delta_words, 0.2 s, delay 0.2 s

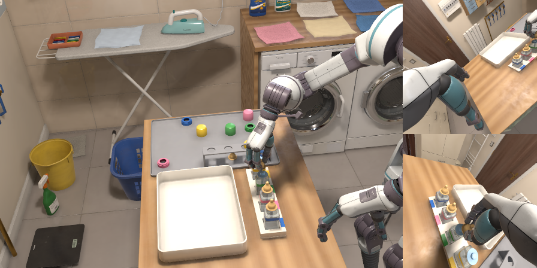R 147 1107 1279, 3 100 3, -73 4 -68, 18, tips 22 38 153, 34 76 155, 10 77 155. L 324 917 771, 0 100 -1, 99 0 -13, 119, tips 21 14 152, 30 -130 154, 6 -130 154. Base. Camera 1268, -4 60 80, 100 6 0

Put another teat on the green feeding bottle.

R right 8 down 7 near 10 tipaway 0 close 15t500504499i500498500m500497499 L right 0 tipaway 0 B500500500
